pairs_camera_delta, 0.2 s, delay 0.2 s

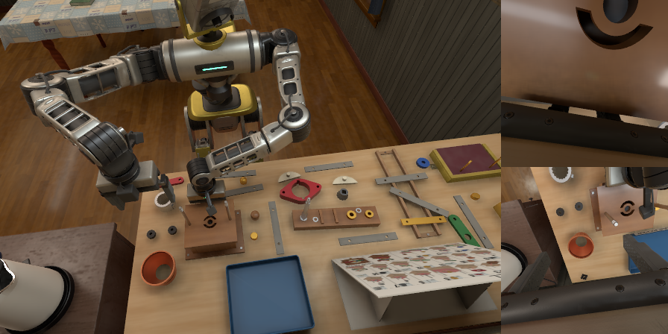R -248 80 638, 4 57 82, 99 -15 5, 110. L -128 130 895, 4 56 82, -99 10 -2, 31. Base. Camera 827, -4 -57 -82

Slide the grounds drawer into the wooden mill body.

R: position x=-43 y=+3 z=+18 | L: position x=+0 y=-29 z=-44 rotation rx=-0.3 ry=-0.2 rz=-0.5 grip=+1 | base forward=+0 left=+0 turn_left=+0.0
